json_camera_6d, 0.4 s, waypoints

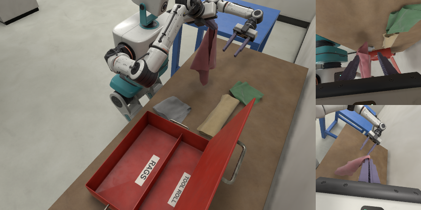R 254 -357 974, 60 7 80, 80 4 -60, 2. L 416 -307 1235, -61 79 -2, 71 54 -46, 64. Base. Camera 904, 1 -65 -76
{"right": {"position": [0.254, -0.357, 0.974], "rotation": [0.072, -0.997, 0.034, 0.798, 0.037, -0.602], "gripper": 0.002}, "left": {"position": [0.416, -0.307, 1.235], "rotation": [0.346, 0.296, 0.890, 0.710, 0.538, -0.455], "gripper": 0.064}, "base": [0.000, 0.000, 0.000]}

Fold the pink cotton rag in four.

{"right": {"position": [0.256, -0.360, 0.976], "rotation": [-0.168, -0.968, 0.189, 0.797, -0.246, -0.552], "gripper": 0.000}, "left": {"position": [0.414, -0.305, 1.230], "rotation": [0.341, 0.291, 0.894, 0.722, 0.529, -0.447], "gripper": 0.064}, "base": [0.000, 0.000, 0.000]}
